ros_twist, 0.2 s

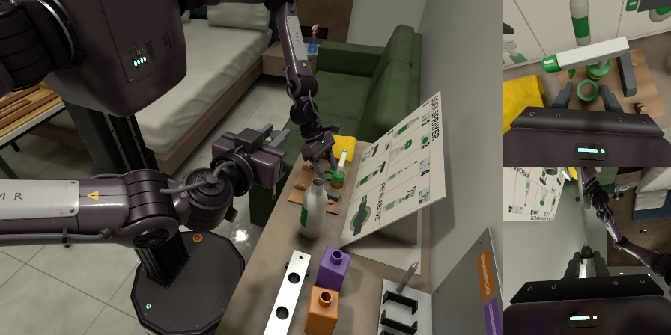R 426 -41 1203, 9 99 -12, -100 9 1, 25. L 486 264 865, 51 -15 -84, -29 -96 0, 55. Base. Camera 590 -450 1522, -35 65 -67, 90 44 -4

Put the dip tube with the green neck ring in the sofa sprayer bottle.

right_twist: {linear: {x: 0.000, y: 0.000, z: 0.000}, angular: {x: 0.00, y: 0.00, z: 0.00}}
right_gripper: {position: 0.021}
left_twist: {linear: {x: 0.002, y: -0.003, z: -0.002}, angular: {x: 0.00, y: 0.01, z: 0.00}}
left_gripper: {position: 0.036}
cmd_vel: {linear: {x: 0.000, y: 0.000}, angular: {z: 0.00}}
